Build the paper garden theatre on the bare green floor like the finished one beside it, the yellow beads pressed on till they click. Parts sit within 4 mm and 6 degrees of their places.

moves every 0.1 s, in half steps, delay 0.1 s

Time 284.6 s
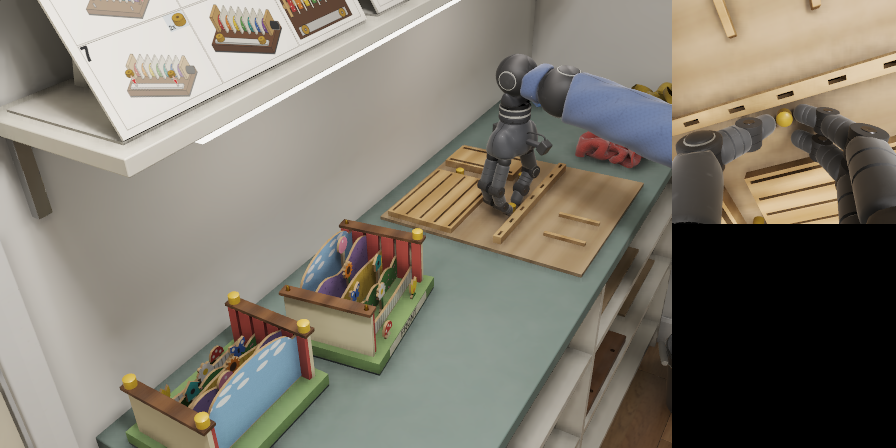C531 R572685570500600500418500443017t500479676i515519678m485519677e649628465

Ri500496500
Rt500504500i500496500m500496500
Rt500499500i500501500m500495500
Ri500501500m500495500
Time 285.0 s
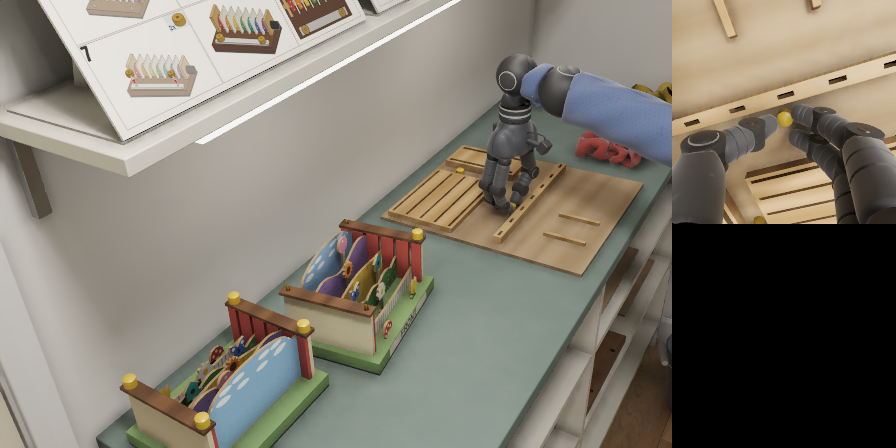C531 R572685570500600500418500443011t500482677i515516678m485515678e649628465

Rm500495500
Rm500495500
Rm500495500
Rt500502499i500498499m500499499
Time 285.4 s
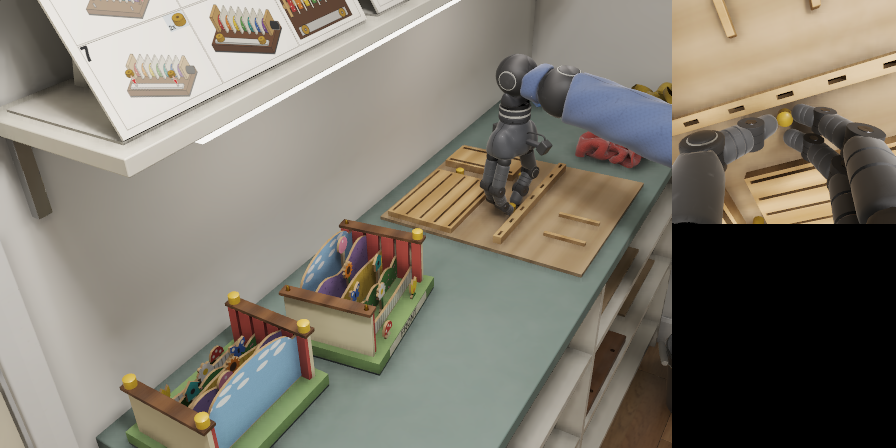C531 R572685570500600500418500443009t500481676i515517678m485510678e649628465

Rt500505499i500495499m500498499
hold
R500496500m500499499
R497498503m500499499
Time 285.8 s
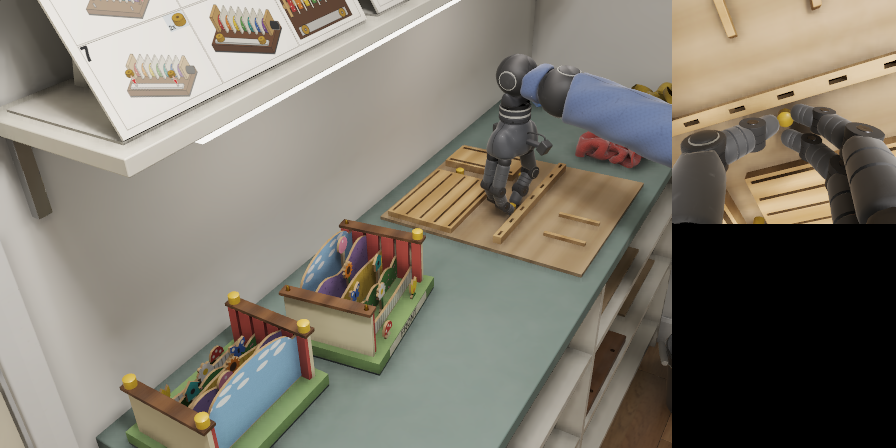C531 R572685570500600500418500443006t500483676i515516678m485507677e649628465

R493498503i500495499
R493498503m500499500
R494498502t500502499i500498499
Rt500501500i500501500m500501500
